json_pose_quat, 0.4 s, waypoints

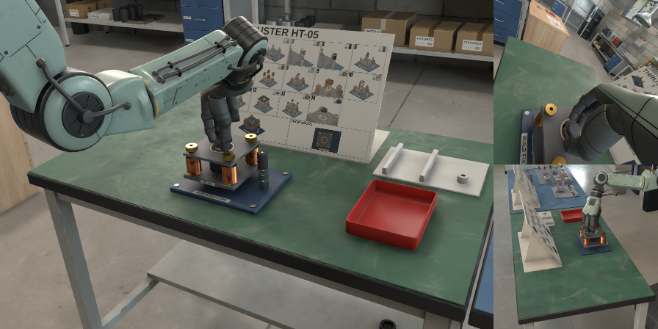R 604 151 110, 1 0 -100, 42 91 0, 33, tips 20 30 148, 31 83 150, 8 82 150, -13 48 79. Base. Camera -22 -589 565, 60 64 -47, 71 -71 -5
{"arm": {"position": [0.604, 0.151, 0.110], "rotation": [0.005, 0.215, 0.977, 0.001], "gripper": 0.033, "thumb": [0.020, 0.030, 0.148], "index": [0.031, 0.083, 0.150], "middle": [0.008, 0.082, 0.150], "ring": [-0.013, 0.048, 0.079]}, "base": [0.000, 0.000, 0.000]}

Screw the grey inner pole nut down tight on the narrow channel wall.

{"arm": {"position": [0.606, 0.150, 0.111], "rotation": [0.000, -0.103, 0.995, -0.002], "gripper": 0.034, "thumb": [0.021, 0.030, 0.148], "middle": [0.008, 0.083, 0.150]}}
